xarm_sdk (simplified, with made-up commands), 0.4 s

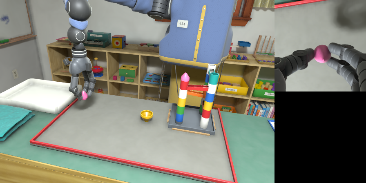R 735 -333 131, 1 -1 -100, -100 -1 -1, 22, tips 0 -21 176, 15 24 178, -15 23 178. Base. Camera 1354 229 548, -81 -38 -44, -44 90 3
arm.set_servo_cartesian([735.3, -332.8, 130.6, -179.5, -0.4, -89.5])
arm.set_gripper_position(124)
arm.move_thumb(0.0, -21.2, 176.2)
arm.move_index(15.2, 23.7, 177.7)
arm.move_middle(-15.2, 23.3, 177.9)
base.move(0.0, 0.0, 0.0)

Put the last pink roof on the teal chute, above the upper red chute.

arm.set_servo_cartesian([704.9, -241.6, 170.9, -179.9, -0.3, -89.6])
arm.set_gripper_position(40)
arm.move_thumb(0.0, 3.1, 165.7)
arm.move_index(15.2, 4.5, 171.2)
arm.move_middle(-15.2, 3.0, 170.4)
